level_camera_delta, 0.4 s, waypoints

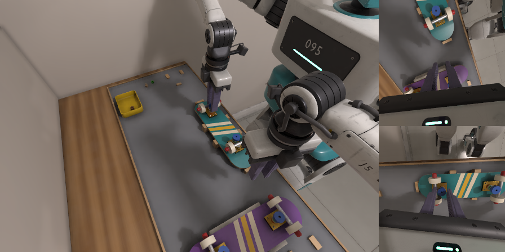R 72 496 483, 0 100 0, 27 0 -96, 29. L 165 445 193, 0 100 1, 98 0 19, 23. Base. Camera 588, -2 79 61, 100 2 0

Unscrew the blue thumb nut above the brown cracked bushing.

R500500500500544500471 L500500500 B500500500
